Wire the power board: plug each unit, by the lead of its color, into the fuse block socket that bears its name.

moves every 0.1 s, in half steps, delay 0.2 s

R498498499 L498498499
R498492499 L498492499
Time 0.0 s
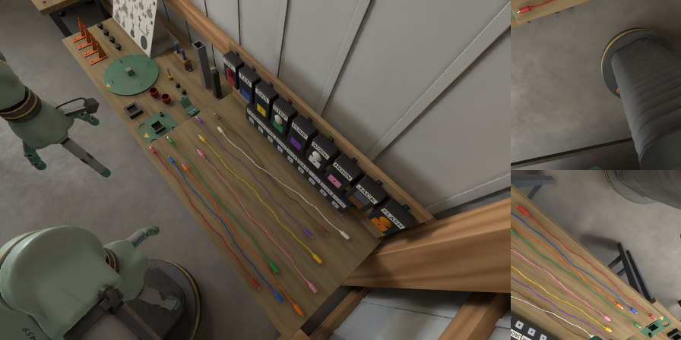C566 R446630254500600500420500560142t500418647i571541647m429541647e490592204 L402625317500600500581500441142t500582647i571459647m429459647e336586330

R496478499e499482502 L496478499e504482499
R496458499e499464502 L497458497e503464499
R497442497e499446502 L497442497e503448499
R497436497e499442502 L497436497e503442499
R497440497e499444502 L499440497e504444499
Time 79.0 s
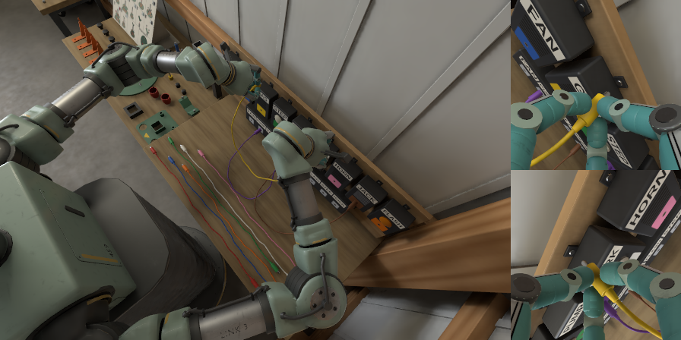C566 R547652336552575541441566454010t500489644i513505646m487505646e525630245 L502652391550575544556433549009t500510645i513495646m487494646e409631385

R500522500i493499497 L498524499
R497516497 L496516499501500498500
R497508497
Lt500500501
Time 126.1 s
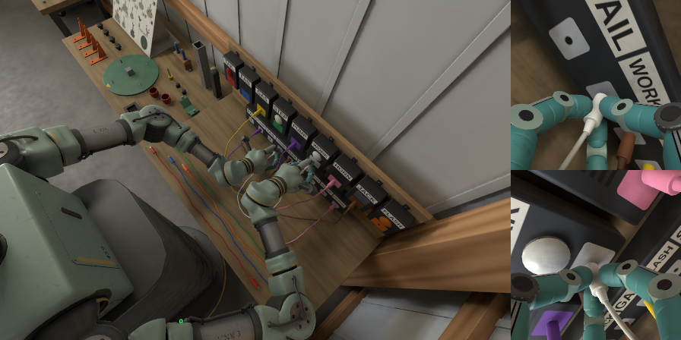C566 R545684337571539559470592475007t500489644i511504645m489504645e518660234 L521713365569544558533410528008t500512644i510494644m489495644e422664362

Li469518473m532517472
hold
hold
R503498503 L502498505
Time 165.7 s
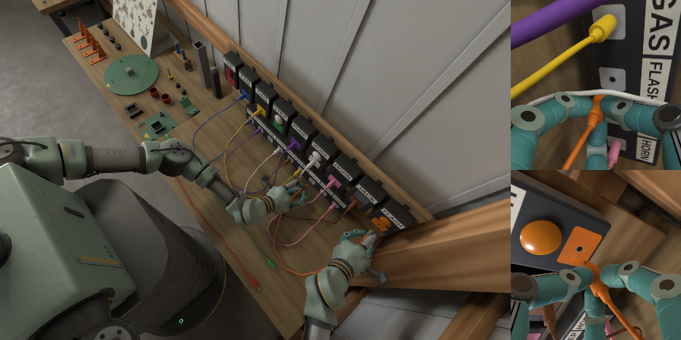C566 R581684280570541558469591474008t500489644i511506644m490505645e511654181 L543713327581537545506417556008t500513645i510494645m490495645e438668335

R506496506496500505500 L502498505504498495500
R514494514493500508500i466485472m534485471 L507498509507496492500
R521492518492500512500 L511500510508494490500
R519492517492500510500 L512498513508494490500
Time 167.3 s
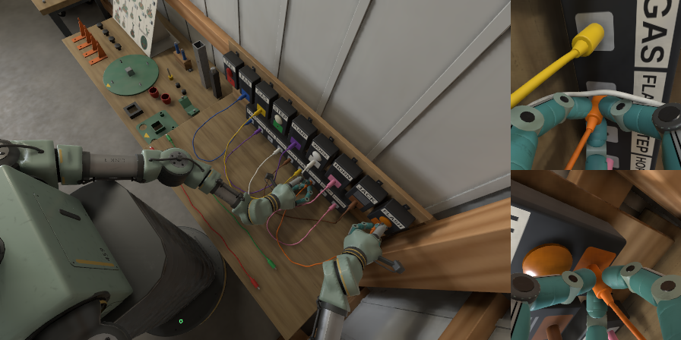C566 R588683286567549556463587469008t500491642i511508645m490507645e517652191 L548713331582529550499414551007t500512644i509493645m490495645e441667328

R509500512t500520487i469480472m532480472
hold
R504498506 L504498512
R497496501t500517489i472482478m528483477 L500498506
R496496499t500508496i487492493m513492493 L502498507
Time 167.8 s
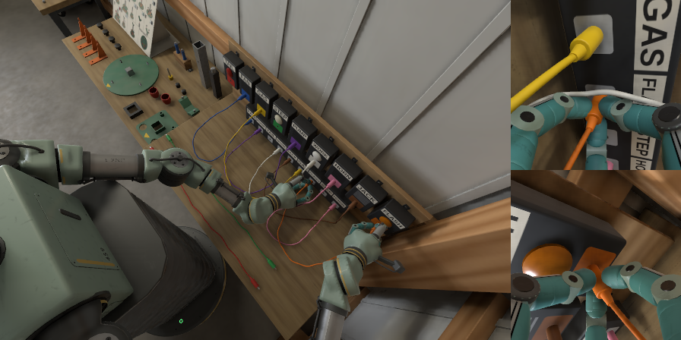C566 R588683286567549556463587468007t500491642i511508644m489506645e517652191 L548713331582529550499414551007t500511644i509493645m490495645e441667328

Rt500499500i500501500m500501500 L506496513
Rt500499500i501501500m499501500 L508496518
Rt500498500i502501500m498501500 L513496522
Rt500497499i502501499m497501499 L513496524
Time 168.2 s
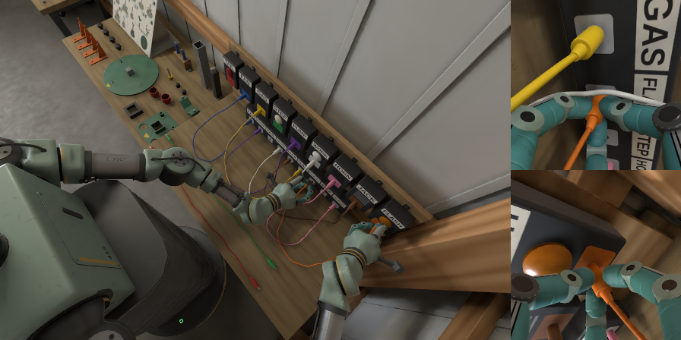C566 R587683286567549556463587469012t500489643i513509646m488508646e516652190 L548713331582529550499414551007t500512644i510493645m490495645e441667328

Rt500492501i504502500m494503500
Rt500491503i506502501m494503501
Rt500492503
Rt500494503i503501501m497502501
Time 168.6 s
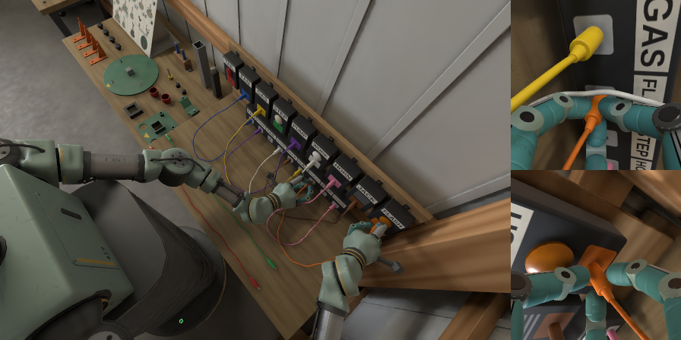C566 R587683286567548556463588469023t500483644i517511645m483510645e516652190 L549713332582529550499414551007t500511644i510493645m490494645e441667327

Rt500494503
Rt500493503 L508496518
Rt500492502 L503496510499498502500
Rt500492502 L502496507
Rt500491503 L505496510
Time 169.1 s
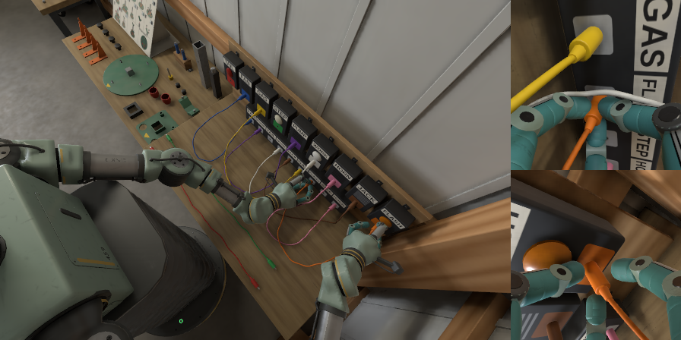C566 R587683285567548556463588469028t500481645i520512646m480512646e516652190 L549713332582529550499414551007t500511644i510493645m490494645e441667327

Rt500490503 L509496516
Rt500490504 L513496522500498500500
Rt500489504 L517494525
hold
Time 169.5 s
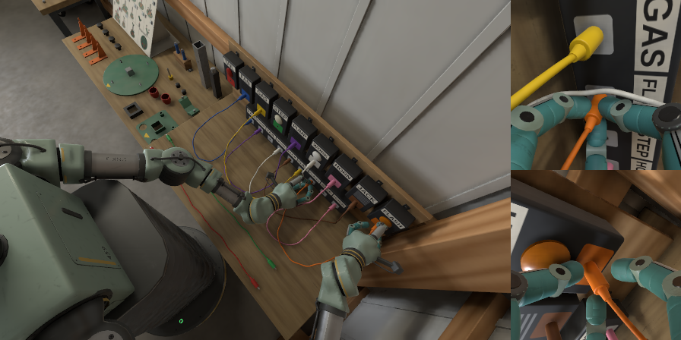C566 R587683285567548556463588469029t500479645i520512646m480512646e516652190 L549713332581530550500414552007t500511644i510493645m490495645e442667328

Rt500489503 L517496525
hold
Rt500489503
hold
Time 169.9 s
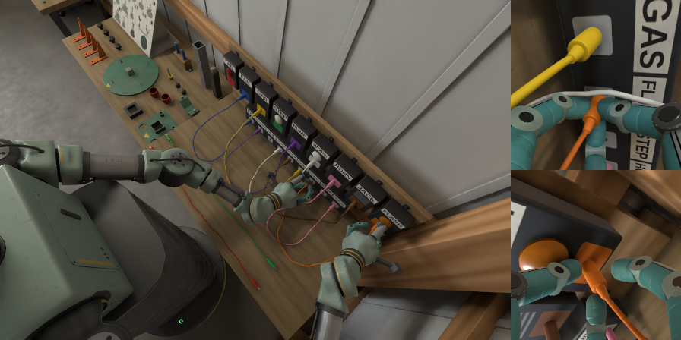C566 R587684285567549556463587469030t500478646i520512646m480512646e516652190 L549713332581530550499415552007t500510643i510492645m490494645e442667327

Rt500488503
L506498513
L497498501t500477485i467522470e504494499
L496498499t500483489i473519477m527516478e503494499
Rt500487503 Lt500497498i490508492m510506493
Lt500510503i506498500m494496501
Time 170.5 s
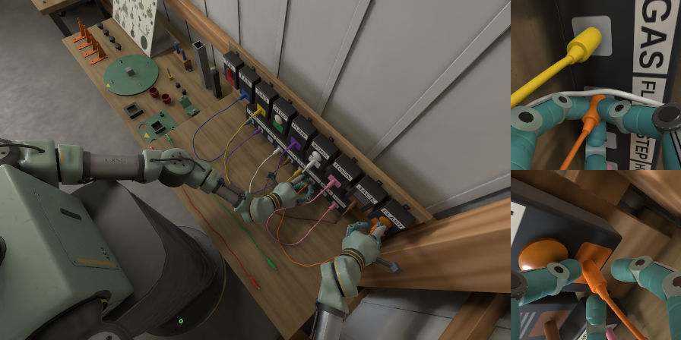C566 R587684285567549556463587469030t500478646i520512646m480512646e516652190 L549713332581530551499414552007t500510643i510492645m490494645e442666327

Rt500486503 Lt500512503i510496501m490493501
Rt500485503 Lt500513504i511496502m489493502
Rt500485504 Lt500510502i510496502m493495501
Rt500484504 Li507496502m498499501
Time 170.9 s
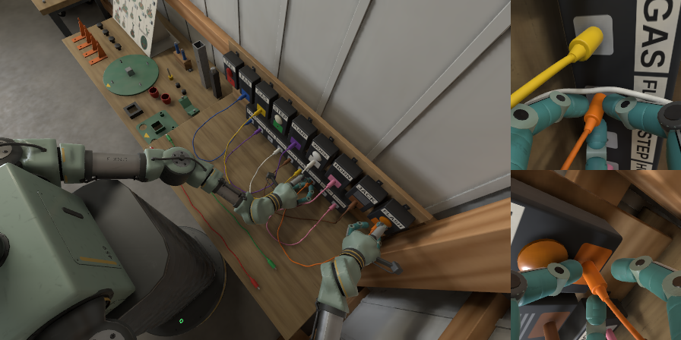C566 R587684285567548556463588469030t500478645i520512646m480512646e516652189 L549713332581530551499414552022t500520646i516491645m484491645e442666327

R503488503 L496496501t500505501
R490478492t500484504 L480492491t500499500i497501499m503502499
R473466480 L461484480t500491497i487507494m510506495
R457454466499500504500t500485504 L442470467497502503500t500483493i479511489m517510490
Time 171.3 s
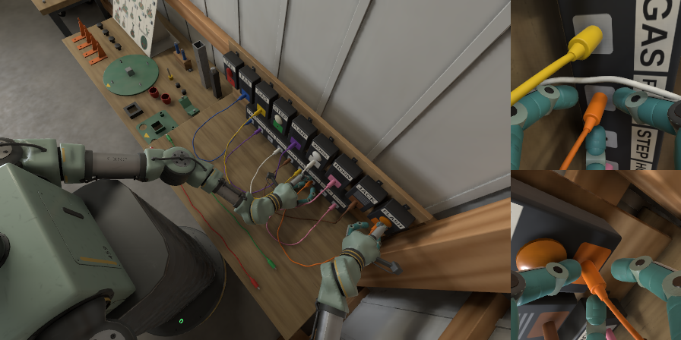C566 R587684285567549556463587469030t500477646i520512646m480512646e516652189 L549713332581530551499414552034t500525647i523487647m480488647e442666328

R445450459495500507500 L434454457493504508500t500485493i481510490m516509491
R435452451488500517500t500496501 L431434450486510516500t500507503i508495504m492495504
R425454443479500524500t500510498 L428416445481514523500e482480568
R422458445476504532500t500513497 L421412455475514527500t500511505
